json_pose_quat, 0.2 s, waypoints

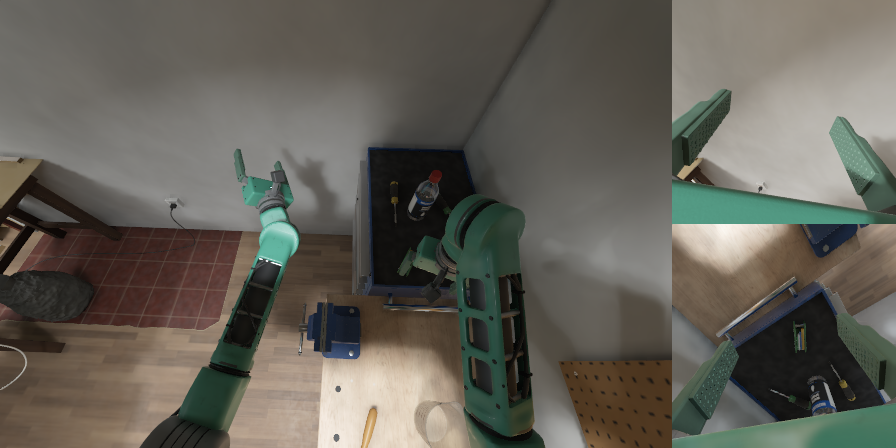R 441 -200 314, 0 0 -100, 34 94 0, 104. L 723 227 376, 92 38 3, 30 -69 -65, 104. Base. Camera 266 3 861, 49 2 -87, 4 -100 0
{"right": {"position": [0.441, -0.200, 0.314], "rotation": [0.000, 0.175, 0.985, -0.001], "gripper": 0.104}, "left": {"position": [0.723, 0.227, 0.376], "rotation": [0.376, -0.688, 0.112, -0.610], "gripper": 0.104}, "base": [0.000, 0.000, 0.000]}

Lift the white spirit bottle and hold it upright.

{"right": {"rotation": [0.001, 0.171, 0.985, 0.001]}, "left": {"position": [0.721, 0.204, 0.365], "rotation": [0.468, -0.608, 0.308, -0.562]}}
